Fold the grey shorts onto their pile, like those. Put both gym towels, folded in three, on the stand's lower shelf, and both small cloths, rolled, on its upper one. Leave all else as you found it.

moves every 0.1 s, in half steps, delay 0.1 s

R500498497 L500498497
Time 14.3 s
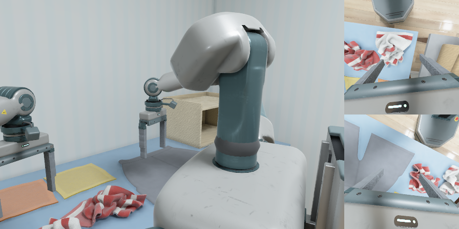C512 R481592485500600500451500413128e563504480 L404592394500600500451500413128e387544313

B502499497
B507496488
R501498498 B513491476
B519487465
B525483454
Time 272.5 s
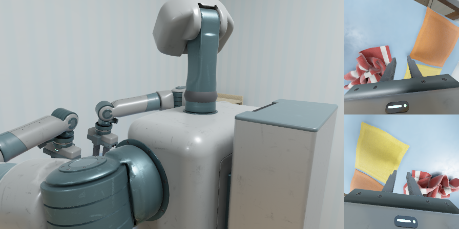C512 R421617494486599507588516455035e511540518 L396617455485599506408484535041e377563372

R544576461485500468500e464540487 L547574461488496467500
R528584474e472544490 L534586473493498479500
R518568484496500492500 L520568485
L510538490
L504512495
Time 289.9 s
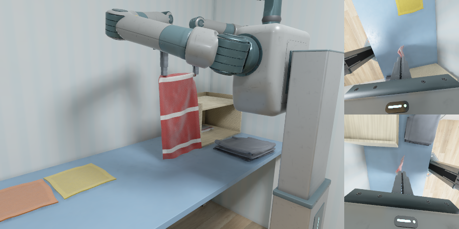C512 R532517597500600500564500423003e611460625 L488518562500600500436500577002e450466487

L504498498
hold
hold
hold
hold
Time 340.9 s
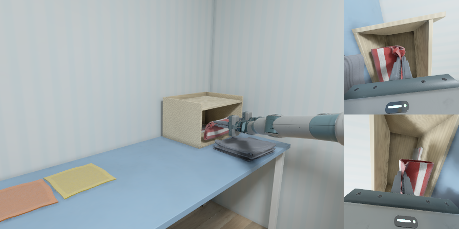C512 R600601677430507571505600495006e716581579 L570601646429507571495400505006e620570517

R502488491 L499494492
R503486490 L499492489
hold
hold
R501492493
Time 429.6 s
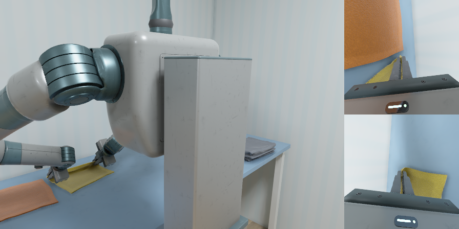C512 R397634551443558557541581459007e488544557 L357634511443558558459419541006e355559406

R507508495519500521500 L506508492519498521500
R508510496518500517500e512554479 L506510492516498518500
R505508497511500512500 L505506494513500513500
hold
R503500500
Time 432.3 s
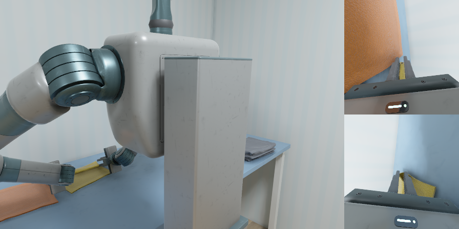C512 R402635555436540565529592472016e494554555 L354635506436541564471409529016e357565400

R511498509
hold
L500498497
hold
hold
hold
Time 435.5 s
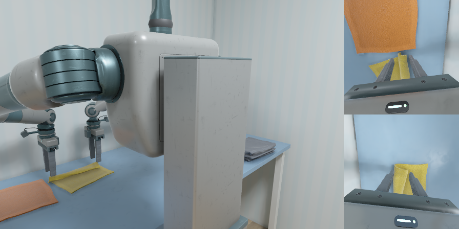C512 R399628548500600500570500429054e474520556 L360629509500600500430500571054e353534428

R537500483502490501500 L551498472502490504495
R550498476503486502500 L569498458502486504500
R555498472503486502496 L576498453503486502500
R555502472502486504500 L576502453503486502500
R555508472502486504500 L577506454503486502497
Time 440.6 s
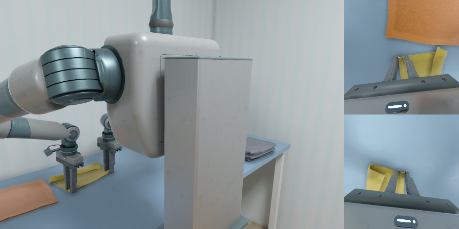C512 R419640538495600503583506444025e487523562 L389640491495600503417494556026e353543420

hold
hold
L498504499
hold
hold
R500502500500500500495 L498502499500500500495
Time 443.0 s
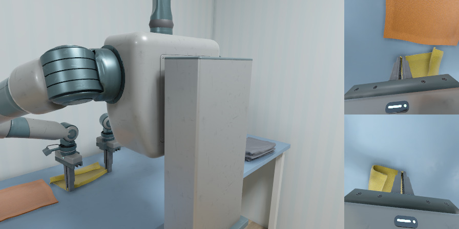C512 R418640539495600503583506444005e486523562 L388640492496600504417494556006e352542420

R499482502 L496484499
R499478502 L496478499
R500476503 L498476499
R500476503 L498476499
R500478503 L498478499
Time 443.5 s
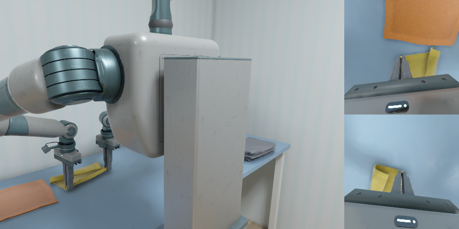C512 R417637539495600503583506444005e486521562 L387637492496600503417495556005e352541420

R500478503 L496478499
R499478502 L496478499
R499478502 L497478498
R502484501
R502490501 L500490497
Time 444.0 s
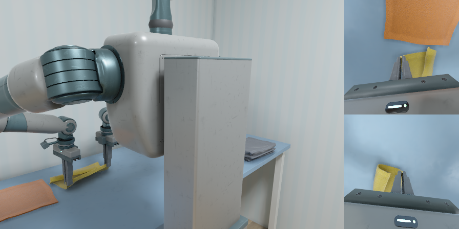C512 R417633540495600503583506444005e487519563 L386633493496600504417495556005e351538419

hold
hold
R503500500500500500500
hold
R503500500
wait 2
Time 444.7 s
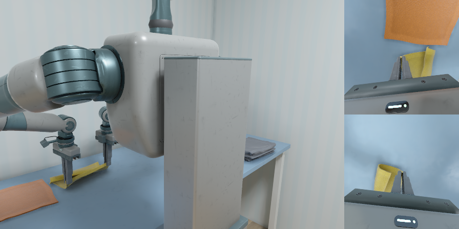C512 R417631540495600503583506444005e488518563 L386632493496600503417495556005e350538419

R505474497500502500500 L500474497499502502500
R511448493500504500500e508464506 L501448496
R512426492500506500500 L501428496499504502500
R514420488501506498500 L502422494497506500500
R516418487500506497500 L502420494
R517420485500506497500 L503420493498506499500e488448498
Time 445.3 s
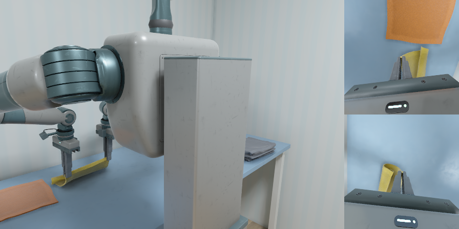C512 R418622539495600503581506442005e490511564 L386622492495600503419494558005e349532419

R522422482498508499500 L510422487498506499500
R527424476498508499500 L514426483498508499500
R532428472500508497500e517452504 L520428478498508499500
R535428469500508497500e520450503 L522430476498508499500
R539432467500508497500e519454502 L523432475498508499500
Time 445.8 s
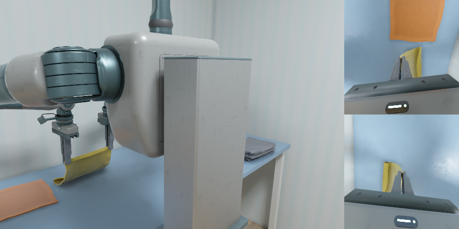C512 R422606535495600502578505438005e494501566 L388607490496600503421495562005e346522418

R537432466498508499500e522456502 L524434473497508500500
R540434466500508497500 L526434474497506500500
R542436464500508497500 L528436471497506500500
R545442459500506497500 L533442468498508499500
R549448455497506498500 L537450463497508498500
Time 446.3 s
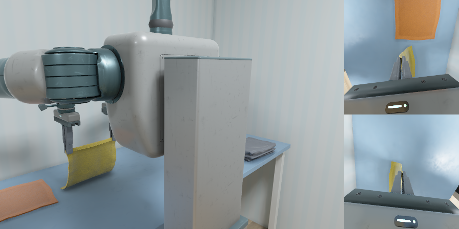C512 R430593529497600502575504434005e499491567 L393593485497600502424496565005e345514416

R554458448497506498500 L541458458497508498500
R555464447498506496500 L543464455497506498500
R558468447498506496500 L546468452497506498500
R558468447498506496500e512472497 L547470453497506498500
R559468445498508496500 L547470453497506498500
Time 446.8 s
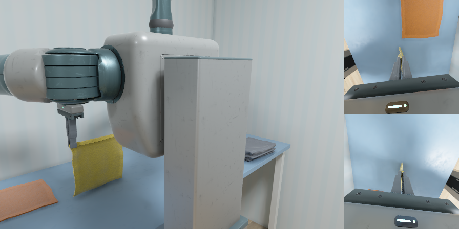C512 R440584519498600501572502431005e504486567 L401584477498600501428498569005e345510415

R557470448498508496500 L545470457497506498500
R541478461 L533478468
L518488481
hold
hold
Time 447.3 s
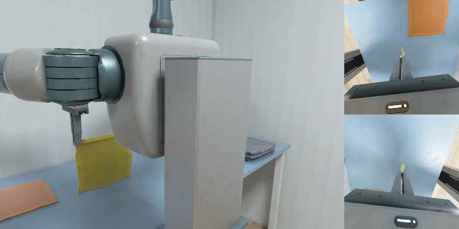C512 R449579510499600500569500428005e505481566 L409579470500600500430500572005e345507416

hold
hold
R504498498500500500500
hold
hold
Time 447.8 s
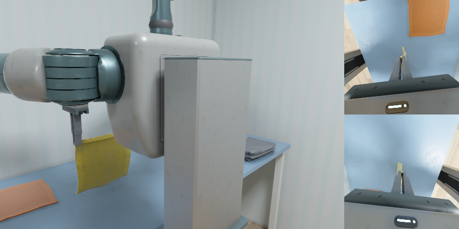C512 R449579510500600500569500428005e505481566 L409579470500600500430500572005e345507416

hold
hold
hold
hold
hold
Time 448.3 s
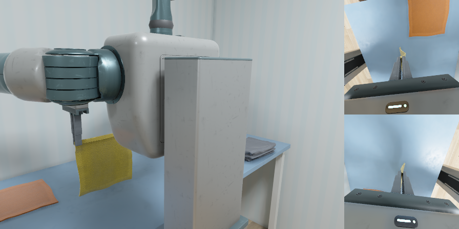C512 R449579510500600500569500428005e506481566 L409579470500600500430500572005e345507416

hold
hold
hold
hold
hold
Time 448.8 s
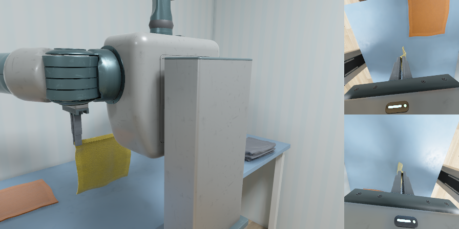C512 R449579510500600500569500428005e506481566 L409579470500600500430500572005e345507416

hold
hold
hold
hold
hold
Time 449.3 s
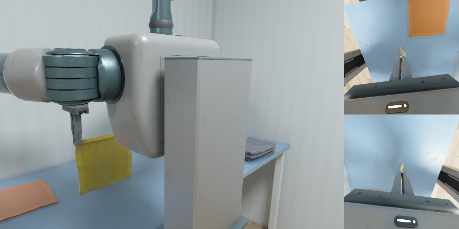C512 R449579510500600500569500428005e506481566 L409579470500600500430500572005e345507416

hold
hold
hold
hold
hold
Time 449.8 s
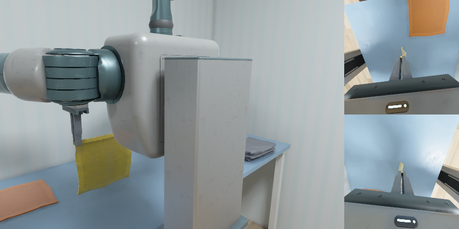C512 R449579510500600500569500428005e506481566 L409579470500600500430500572005e345507416

hold
hold
hold
hold
hold
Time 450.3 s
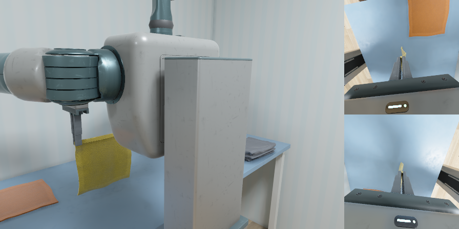C512 R449579510500600500569500428005e506481566 L409579470500600500430500572005e345507416

hold
hold
hold
hold
hold
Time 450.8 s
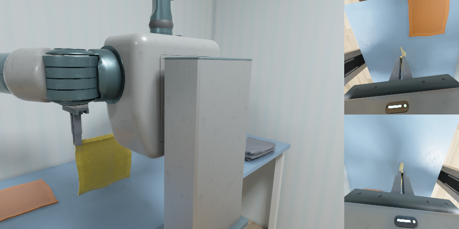C512 R449579510500600500569500428005e506481566 L409579470500600500430500572005e345507416

hold
R492516507 L492516507
R485532516e492516504 L483532515e500516500
R477546523e485536506 L477546523
R474550526e485540506 L472550526
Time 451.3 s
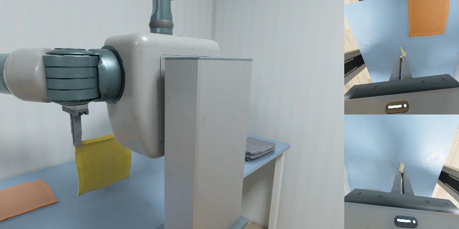C512 R448581511500600499569500428005e505483566 L408581471500600500430500572005e345508416

R472550529503500502500e485540506 L471550530503502502500
R469548532506500505500 L468548531506502505500
R468544533508500506500 L467544532507500508500
R467544535508500506500 L465544534508500509500
R467544535509500507500 L464544535508500509500
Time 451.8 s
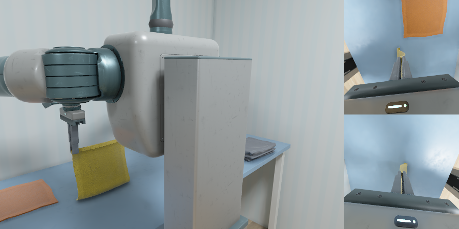C512 R442591517498600501569502428005e502490567 L402591477498600501431498572005e345513416

R466544537508500509500 L463544537508500509500
R465544534510500510500 L461544536510500510500
R465544534511500512500 L463544534511500512500
R468546533514500511500 L465546534514500511500
R467546535514500514500 L465546534514500514500
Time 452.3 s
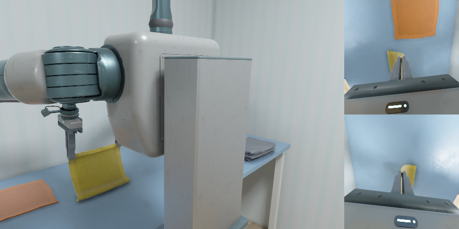C512 R435600524492599507569510428005e500496567 L395600484492599507431490571005e345519416

R467546535514500514500e483534496 L465546534514500514500
R465546534514500514500 L465546534514500514500
R468546533514500514500 L465546534516500515500
R467546532516500515500 L464546533516500515500
R467546532518500517500 L467548532518500517500
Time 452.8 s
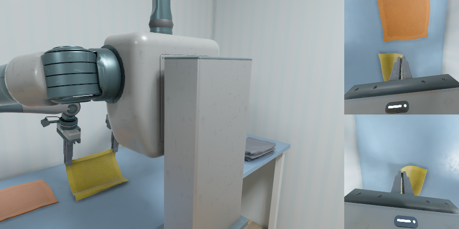C512 R428610532483597516567523430005e497503567 L388610492483597516432477570005e346525417

R468546533519500518500 L465546534519500518500
R467546535522500520500 L464546535521500522500
R466546537525500523500 L464546535524500524500
R466544537527500524500 L464546535526500526500
R467544535527500527500 L463544534527500527500
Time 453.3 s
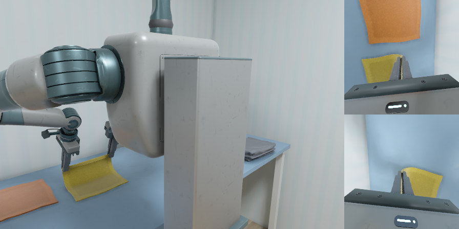C512 R421619539471591529563541434005e495513566 L381619499471591529436459565005e348533417

R465542534529500528500e490572487 L464544533529500528500e517554498
R467542532530500529500 L467542532530500529500e518556499
R469538529530500529500 L468536531530500529500
R474532526530500529500e505592481 L472532526530502529500
R478526521530500529500e516598480 L475526521530500529500
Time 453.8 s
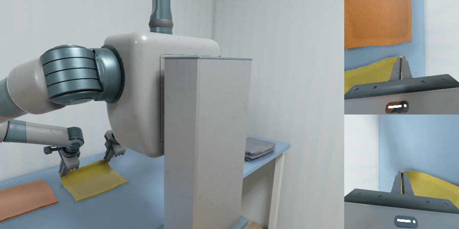C512 R413628546456577546553564444005e493528564 L373628506455577545446436555005e352544416

R482522519530500529500e516596477 L481522518530500529500
R486518517530500529500 L482518516530500529500
R488516516530500529500 L485518516530500529500
R487518513530500529500e509586466 L486518512529500531500
R490518510530500527500e516590464 L490520510529500528500
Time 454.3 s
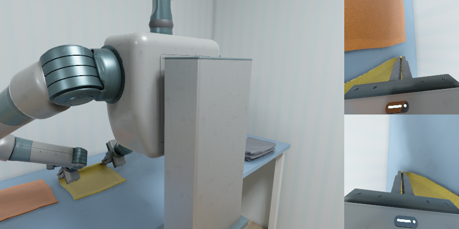C512 R409633550442556559538583459005e496546560 L369633510442556559461417540005e357556415

R493514505522500520500e515570471 L493514505521500522500
hold
hold
hold
L498498499502500501500
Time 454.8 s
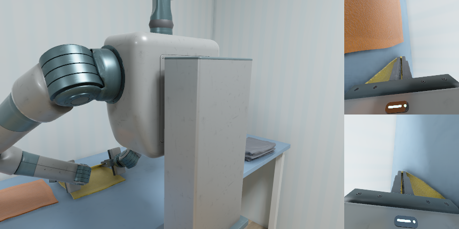C512 R408636552436540566527592471005e498557555 L368636512436540566472408528005e361564415

hold
L501498498
hold
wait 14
R501500498 L501498498
R501500496 L503498500
